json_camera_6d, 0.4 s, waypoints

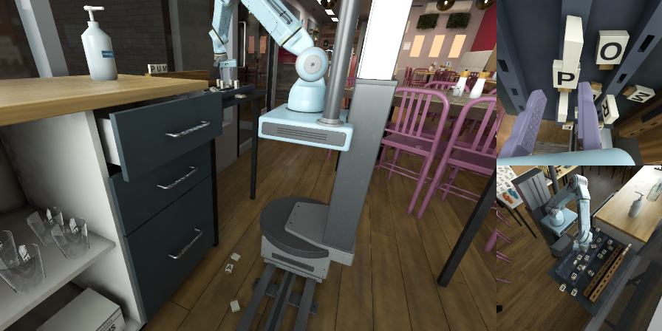R -135 -473 1254, 5 81 58, -100 7 -2, 37. Base. Camera 982, 3 -91 -42
{"arm": {"position": [-0.135, -0.473, 1.254], "rotation": [0.058, 0.579, -0.813, -0.997, 0.072, -0.020], "gripper": 0.037}, "base": [0.000, 0.000, 0.000]}

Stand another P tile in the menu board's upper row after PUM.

{"arm": {"position": [-0.140, -0.462, 1.257], "rotation": [-0.298, 0.569, -0.766, -0.951, -0.105, 0.291], "gripper": 0.037}, "base": [0.000, -0.001, 0.000]}
